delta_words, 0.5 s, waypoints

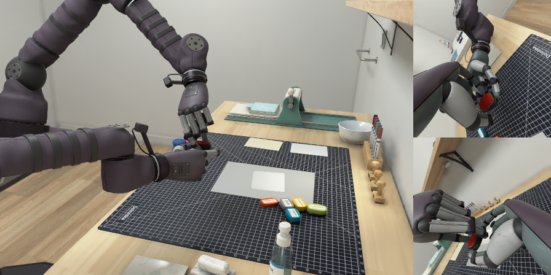R -9 358 893, 28 13 95, 96 -1 -28, 26, tips 15 12 140, 15 70 140, 7 36 67, -9 35 59, -22 34 53. L -9 346 900, 32 94 -10, 29 0 96, 25, tips 15 -13 140, 15 -71 141, 6 -35 78, -9 -32 68, -22 -32 61. Camera 527, 0 35 94, 100 -1 0

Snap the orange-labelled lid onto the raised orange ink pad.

R right 0 tipaway 0 close 15t502526495i503474491m500501498r500502498l499501499 L right 20 up 36 away 36 ccw 5 open 1t500501500i500500500m500500502r500500502l499501501
